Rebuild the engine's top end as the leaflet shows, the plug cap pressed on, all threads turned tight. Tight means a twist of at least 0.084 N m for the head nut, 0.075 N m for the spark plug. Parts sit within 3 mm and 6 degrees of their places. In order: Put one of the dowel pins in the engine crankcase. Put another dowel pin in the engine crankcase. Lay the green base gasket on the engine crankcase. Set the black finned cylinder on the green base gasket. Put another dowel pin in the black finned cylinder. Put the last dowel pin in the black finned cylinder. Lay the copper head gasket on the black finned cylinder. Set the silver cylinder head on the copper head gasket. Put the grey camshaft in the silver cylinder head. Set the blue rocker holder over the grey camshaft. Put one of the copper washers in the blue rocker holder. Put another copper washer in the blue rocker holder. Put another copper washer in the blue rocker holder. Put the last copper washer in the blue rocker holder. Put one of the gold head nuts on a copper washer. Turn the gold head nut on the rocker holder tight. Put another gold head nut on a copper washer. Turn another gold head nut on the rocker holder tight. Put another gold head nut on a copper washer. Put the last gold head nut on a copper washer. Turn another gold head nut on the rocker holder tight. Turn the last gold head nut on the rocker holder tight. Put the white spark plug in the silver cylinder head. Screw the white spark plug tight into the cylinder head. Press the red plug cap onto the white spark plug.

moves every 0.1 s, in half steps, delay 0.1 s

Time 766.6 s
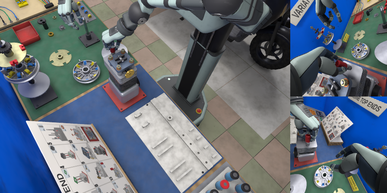C561 R439646409533594491477499403014t512521604i513558605m505537562r491534555e469582494 L473659392496600501599504511008t511477605i513449606m505463558r492466551e548576359

Li500499500
Lt500501500i500499500
Lt500501500i500499500
Lt500503500i499497500
Lt501506500i500492500m500500502r500501502
Lt501506500i500491500m500501503r500501503
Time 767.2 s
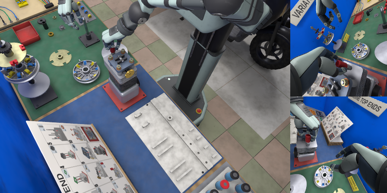C561 R439646410533594491477499403014t512521604i513558605m505537562r491534555e469582494 L473659392496600502599504511012t511479605i513446606m505463557r491465551e548576359

Lt501503500m500500504r501501504
Lm500500502
Li500500499m500499502
L503494499m500500502r500500501
L503474499
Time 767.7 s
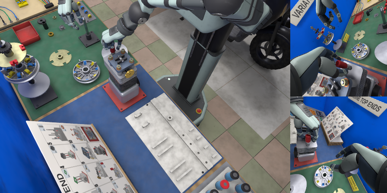C561 R439646410533594491477499403014t512521604i513558605m505537562r491534555e469582494 L473659392496600502599504511020t512484605i513438605m505464561r492466555e548576359

L503452499
L506448497
L510456489
L522468466e530494473
L536476440499500497500
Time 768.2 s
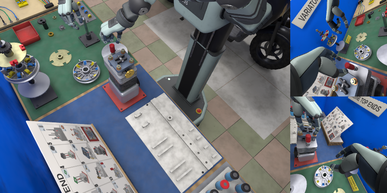C561 R439646410533594491477499403014t512521604i513558605m505537562r491534555e469582494 L474648390496600501599504511020t512484605i513439605m505464562r492466555e553571359

L546482416500500496500
L552486403500498496500
L556488401499498497500
L556488405497498496500
L546490420e558516462
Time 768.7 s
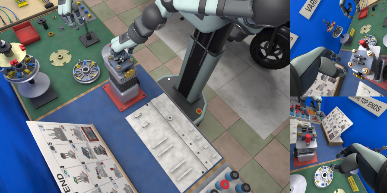C561 R439646409533594491477499403014t512521604i513558605m505537562r491534555e469582494 L486644366499600501599501512020t512484605i513439605m505464562r492466555e570571346

L535492442499500497500e542516472
L519496467
hold
hold
hold
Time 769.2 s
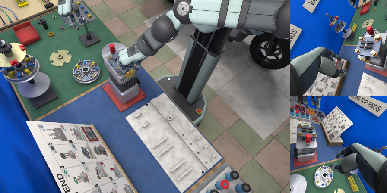C561 R439646409533594491477499403014t512521604i513558605m505537562r491534555e469582494 L492643355500600500599500512020t512484605i513439605m505464562r492466555e581573340

hold
hold
hold
hold
hold
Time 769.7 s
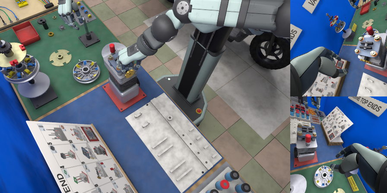C561 R439646409533594491477499403014t512521604i513558605m505537562r491534555e469582494 L492643356500600500599500512020t512484605i513439605m505464562r492466555e580573340

hold
hold
hold
hold
hold
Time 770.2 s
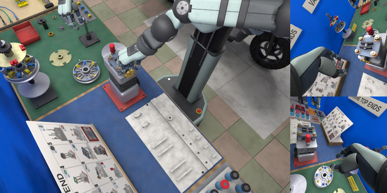C561 R439646409533594491477499403014t512521604i513558605m505537562r491534555e469582494 L492643356500600500599500512020t512484605i513439605m505464562r492466555e580573340

done
